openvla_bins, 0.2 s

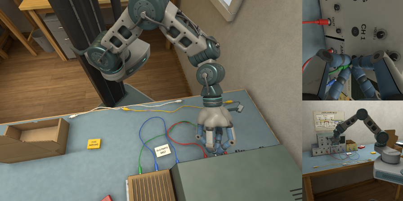R 225 172 490, 13 98 15, -63 20 -75, 9, tips 0 -18 156, 11 0 152, 0 9 152, -18 0 156. Base. Camera 664, -1 -53 -85

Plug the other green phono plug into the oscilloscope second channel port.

128 129 128 128 128 128 0 128 128 128 128 128 128 128 128 128 128 128 128 128 128 128
